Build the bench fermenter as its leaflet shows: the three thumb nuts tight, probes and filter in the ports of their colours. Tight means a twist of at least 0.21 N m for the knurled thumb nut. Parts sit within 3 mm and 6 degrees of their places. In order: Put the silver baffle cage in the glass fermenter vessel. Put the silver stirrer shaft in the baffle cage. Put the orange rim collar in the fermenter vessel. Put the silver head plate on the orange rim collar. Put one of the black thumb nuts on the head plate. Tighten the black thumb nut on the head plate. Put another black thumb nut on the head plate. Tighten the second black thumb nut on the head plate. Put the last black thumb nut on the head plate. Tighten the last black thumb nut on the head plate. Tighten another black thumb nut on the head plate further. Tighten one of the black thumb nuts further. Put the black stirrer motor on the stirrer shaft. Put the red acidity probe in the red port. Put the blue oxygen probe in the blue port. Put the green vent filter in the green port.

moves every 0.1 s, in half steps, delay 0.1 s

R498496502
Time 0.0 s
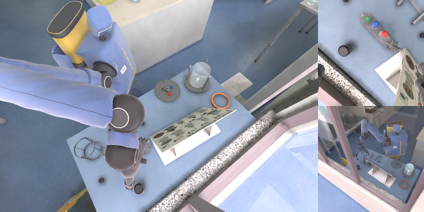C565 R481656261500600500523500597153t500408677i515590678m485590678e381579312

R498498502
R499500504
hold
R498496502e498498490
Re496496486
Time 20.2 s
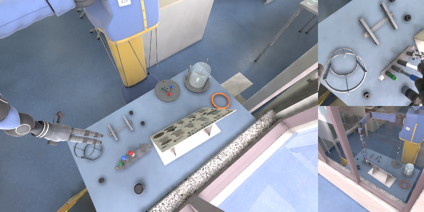C565 R410678290533594505594468489153t500408677i515590678m485590678e304599360

R508494499499498508500
R504494501499498508500
R502494500499498508500
R502494500499498508500
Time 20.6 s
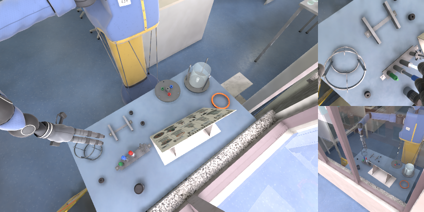C565 R411678289527596505596474491153t500408677i515590678m485590678e309598355

R502492498499498508500
R498490498499498508500
R498490498499500508500
R498488498499500508500e513448492
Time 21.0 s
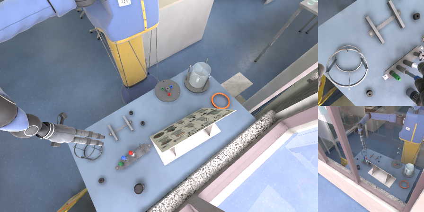C565 R411677287521598505598479492153t500408677i515590678m485590678e312595352

R496488499499500508500e514408496
R491486497497500509500e517412495
R485484494498500510500e517418495
R483480493498500512500e516426496
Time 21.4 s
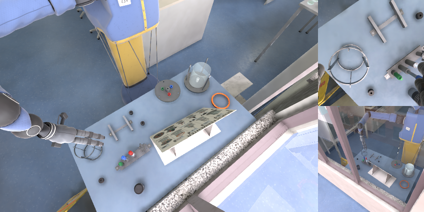C565 R411676287518598505598482493153t500408677i515590678m485590678e313589351

R479478493496500513500e517436495
R479478493496500513500e514452496
R485482494498502510500e513470494
R490486498499502506500e513478494
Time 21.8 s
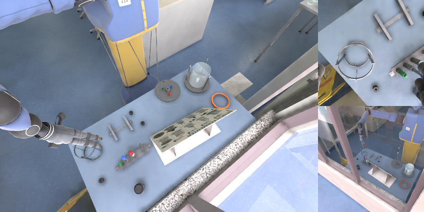C565 R408673285511599503599489493153t500408677i515590678m485590678e316577350

R492488499499500506500e508484497
R492486499497500507500e508484497
R492490499499500506500e508486497
R492488499499500504500e508488497
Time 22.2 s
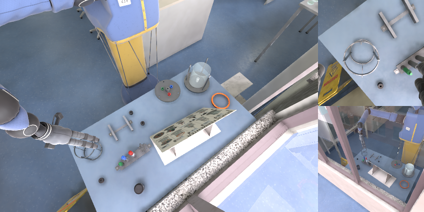C565 R406671284507600502599493492153t500408677i515590678m485590678e317574350

R494488499499500504500e508488497
R494488499499500504500e508486497
R494490499499502504500e508488497
R494490501499502504500e506492497
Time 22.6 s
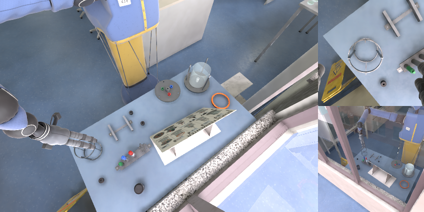C565 R404669283504600501600496492153t500408677i515590678m485590678e319570350

R494490501499500504500e506494497
R494490501e504492499
R494492501498500502500
R496492503
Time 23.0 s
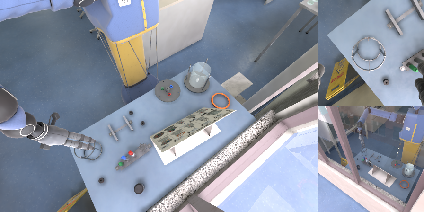C565 R403668282502600501600498492153t500408677i515590678m485590678e319569350

R498494502498500502500
R498494502
hold
hold
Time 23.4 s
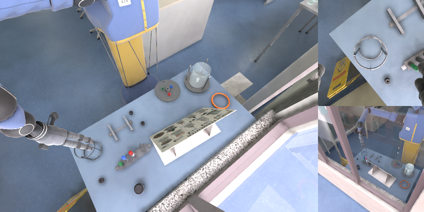C565 R402668282501600500600499492153t500408677i515590678m485590678e319568350

hold
R499514504500502502500t500508500i500492500m500492500
R499536506t500512500i500488500m500488500
R501562506t500511500i500489500m500489500e501516494
R501578506t500509499i500490499m500490499e503520491
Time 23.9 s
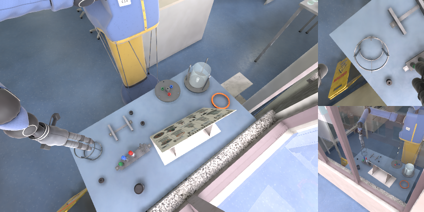C565 R401671282499600500600501491145t500416677i515582679m485582679e320570349

R499582508t500507500i500496500m500496500e503524491
R499576508t500505500i500496500m500496500
R501564506t500498501i500497501m500497501
R501554504t500508502i500488501m500488501e499538492
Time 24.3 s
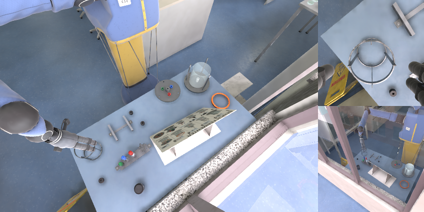C565 R401689283499600501600501491126t500426677i515574678m485574678e321573347

R501544504t500501500i500501500m500501500e495544495
R499534504t500513501i500492501m500492501e495540497
R501516504t500498498i500504499m500504499e498522498
Re500512498
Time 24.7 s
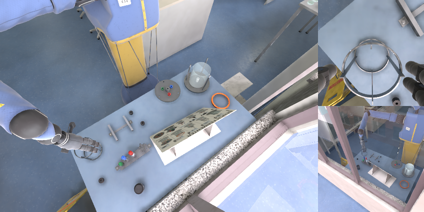C565 R401700283499600500600501491117t500430678i515569679m485569679e321581346

hold
R501498504
Rt500506500i500497500m500497500
R500500502t500514500i500489500m500489500
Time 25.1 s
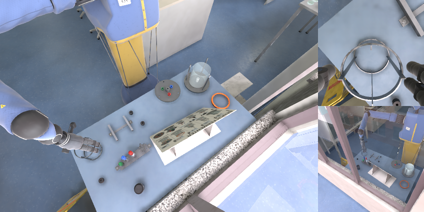C565 R401700283499600500600501491121t500428676i515571678m485571678e321582346

R500504500i500489500m500489500
Rt500500501i500501500m500501500e502510498
Rt500498500i500501500m500500501
Rt500503501i500497501m500497501
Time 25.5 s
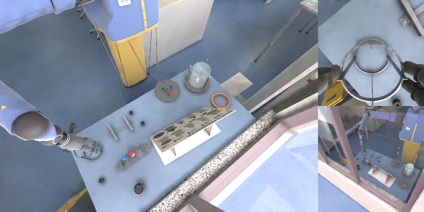C565 R401701283499600500600501491104t500437677i515563678m485564678e321582346

Rt500509500i500492500m500492500
Rt500510500i500492500m500492500
Ri500493500m500492500
Rt500509500i500493500m500492500
R501494504
R501478504e494508503
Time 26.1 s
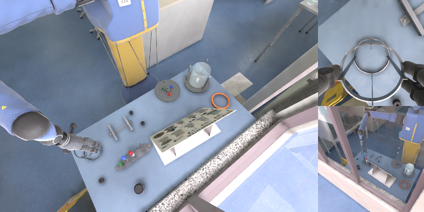C565 R401702283499600500600501491101t500438677i515562678m485562679e321583346

R501458504
R507434509
R519412515
R537408529500498500500
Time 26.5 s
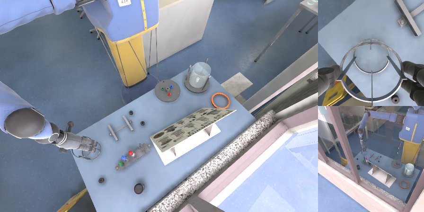C565 R402692284500600500600500491101t500438677i515561678m485562679e319582347

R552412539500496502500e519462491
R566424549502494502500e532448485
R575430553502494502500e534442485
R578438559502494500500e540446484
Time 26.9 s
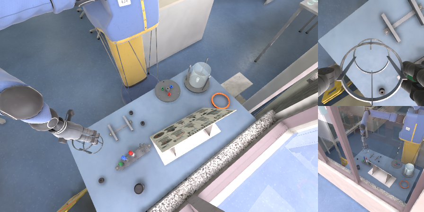C565 R412676291500600499600500493101t500438677i515561678m485562678e322575346

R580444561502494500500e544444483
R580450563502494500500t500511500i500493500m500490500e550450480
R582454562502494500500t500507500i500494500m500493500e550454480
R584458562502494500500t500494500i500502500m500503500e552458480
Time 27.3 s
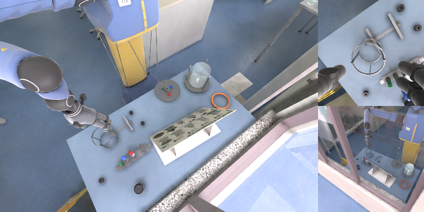C565 R428664303499600499600501497086t500447677i515555678m485555679e331563343

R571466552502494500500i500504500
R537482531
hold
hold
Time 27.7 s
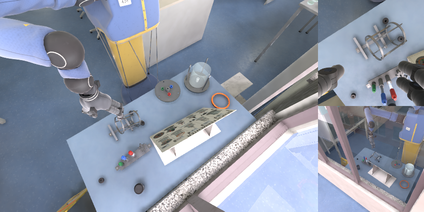C565 R442658312499600500600501501093t500442677i515557678m485557679e341555339

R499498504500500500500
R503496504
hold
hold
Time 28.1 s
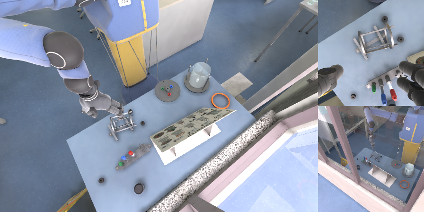C565 R442658312499600500600501501094t500441677i515557678m485558679e341555339

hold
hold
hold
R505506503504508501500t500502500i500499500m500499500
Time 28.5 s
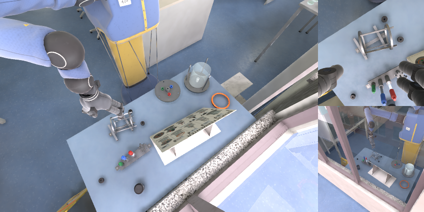C565 R442658312499600500600501501094t500441677i515557678m485558679e341555339

R509518503509520503500t500510500i500490500m500491500
R514532502515532506500t500512500i500489500m500489500e535500480
R516542502518538509500i500488500m500489500e553486478
R518546499520542511500t500511500i500488500m500488500e557490475
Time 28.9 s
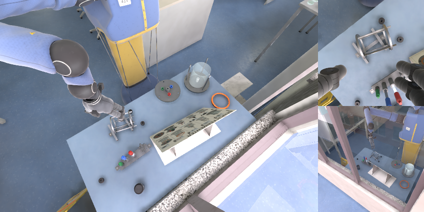C565 R443662312497600507599504488080t500449677i515550678m485551679e346555337

R516546500520544513500t500511500i500488500m500488500e554508471
R516546502519544515500t500512500i500488500m500487500e554520470
R516548502519542515500t500513499i500487499m500487499e554526470
R516548502517542518500t500513499i500487499m500487499
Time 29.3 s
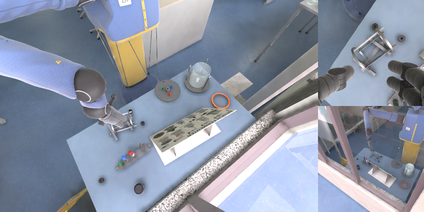C565 R447674312491596525587520455050t500463677i515535678m485535679e362556329

R516548500517542520500t500504499i500497499m500497499
R516548502517542522500t500508498i500494499m500494499
R518548501516540524500t500501500i500500501m500499500e577524472
R518548501514538526500t500507498i500495499m500494499e589510476
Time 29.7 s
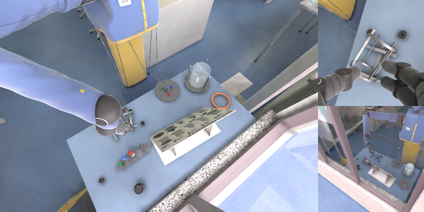C565 R450684312487591540568537437033t500472676i515527677m485528678e372562324

R516546502514538526500t500501501i500499501m500498501e585524477
R514544502514534526500t500503499i500497499m500497499e573542477
R512538500512530524500t500508498i500492498m500493498e574536481
R510528502507522519500t500501500i500498500m500498500e565518488
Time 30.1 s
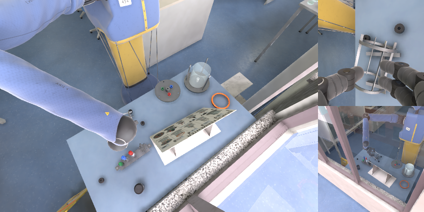C565 R454694312483583554539556427025t500476676i515524678m485524678e389566319

R507518503504514512500t500505499i500496499m500496499e548506495
R503506504503506506500t500494503i500504502m500504502
R501498504500502502500t500495502
hold
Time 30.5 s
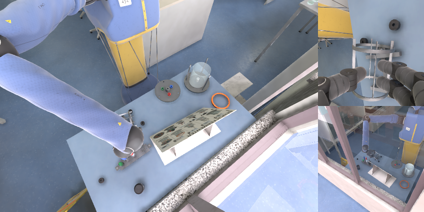C565 R455699312481578560524563426020t500479676i515521677m485521677e399568318

hold
hold
hold
R500498502
R498498502
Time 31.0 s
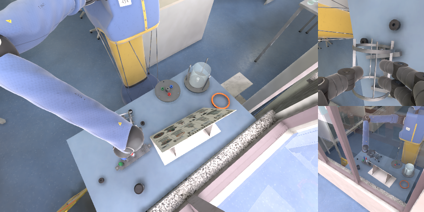C565 R455699312481578560524562426026t500475677i515523678m485523678e398568318

hold
hold
hold
R499508506
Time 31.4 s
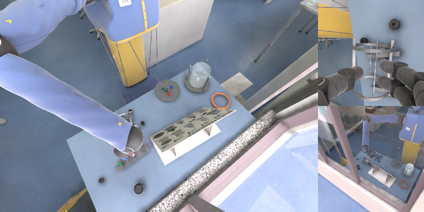C565 R455699312481578560524562426026t500475677i515523678m485523678e398568318

R500520510498502498500
R498526512
R496526515
R498522514
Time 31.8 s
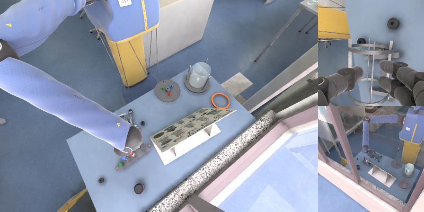C565 R454704313482579559524562425026t500475677i515523678m485523678e396571317

R498518514
hold
hold
hold
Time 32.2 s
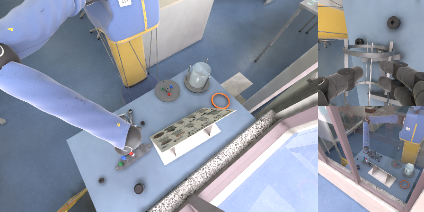C565 R454707315482579559524562425026t500475677i515523678m485523678e395574317

Rt500505500i500494500m500495500
hold
Rt500505500i500494500m500494500
Rt500505500i500494500m500494500
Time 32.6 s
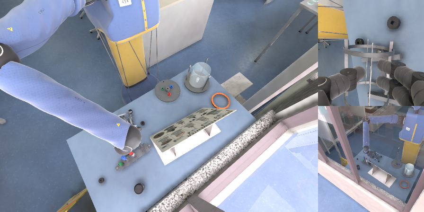C565 R454707315482579559524562425017t500479677i515519678m485520678e395574317

Rt500505500i500494500m500495500
Rt500505500i500494500m500494500
Rt500505500i500494500m500494500
Rt500505500i500494500m500494500
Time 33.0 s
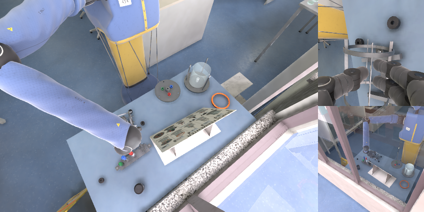C565 R454707315482579559524562425004t500486677i515511679m485512678e395574317

Rt500505500m500494500
Rt500501499i500498499m500499499
Rt500507497i500494497m500495497
Rt500513494i500489495m500490495
Rt500517491i500486493m500487494
Rt500516492
Rt500516492i500486493m500487494
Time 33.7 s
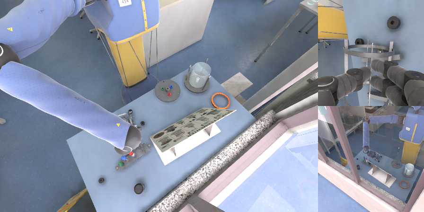C565 R454707315482579559524562425000t500490676i515508678m485509678e395574317

Ri500486494
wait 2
R501488504e510492500
R500470502
R500448502
R501434504
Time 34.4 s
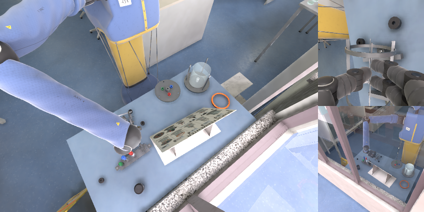C565 R454705315482579559524561425000t500490676i515508678m485509678e395571318

R498428502
R496428503500500498500e493464509
R487436496501502492500e468468513
R474450486501506480500e426484517
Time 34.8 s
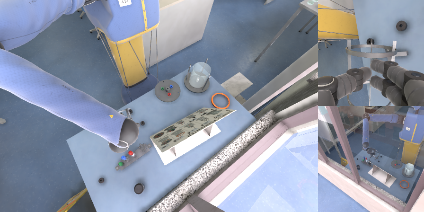C565 R453689315484580558525560424000t500490676i515508678m485509678e387561321

R459466480502508471500e394508520
R450476477501510465500e378524525
R450486475501510464500e377530531
R452490475501510464500
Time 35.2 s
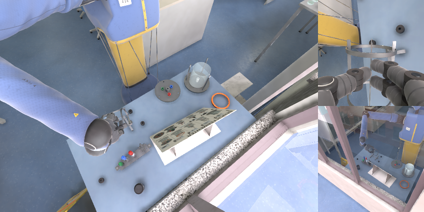C565 R446683310502581559532555423000t500490676i515508678m485509678e368563325

R454494477501510464500
R454496475501510464500e392564537
R452500475501510464500e402572537
R450502475501510464500e409566540
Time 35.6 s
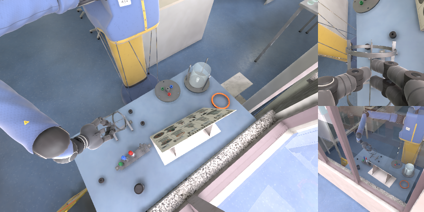C565 R436682304528577558541545420000t500490676i515508678m485509678e343573333

R450504477500510462500e421568540
R452506477500512462500e431564541
R452510477501512464500e443560537
R452510477502510463500e458552529
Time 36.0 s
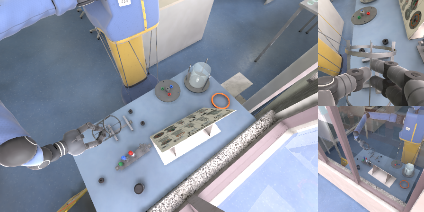C565 R425684298555563554545531417000t500490676i515508678m485509678e321590345

R454512477502510463500
R456512474502510461500
R454514477500510462500
R455518481501512465500
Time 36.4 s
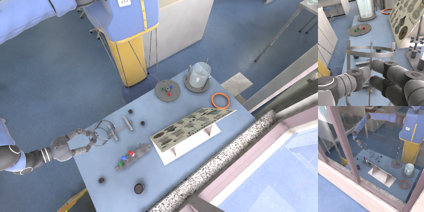C565 R416686292572547551547521414000t500490676i515508678m485509677e315596349

R461516484501510469500
R472510488503508477500
R483506493502506484500
R487506496500504486500
